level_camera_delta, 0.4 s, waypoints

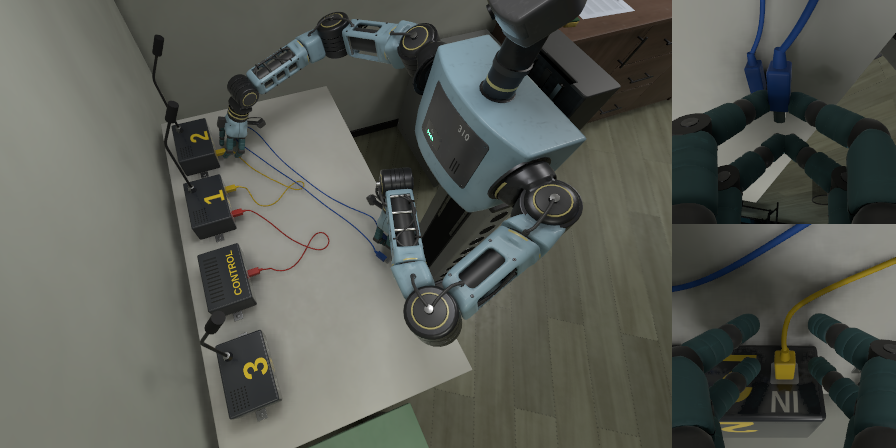R -317 864 732, -37 92 -14, 37 0 -93, 33, tips 19 -24 131, 19 24 131, -19 27 131, -19 -27 131. L 183 836 392, 13 97 -21, 75 5 66, 6, tips 18 8 128, 19 -14 130, -19 -3 130, -19 5 130. Base. Camera 903, 3 88 47, 100 -3 0

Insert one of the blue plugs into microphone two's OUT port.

R522438490494497498502t500500500i500502500m500499500r500502500 L395481537486554529494t500464470i500551443m500547437r500454441 B500500500
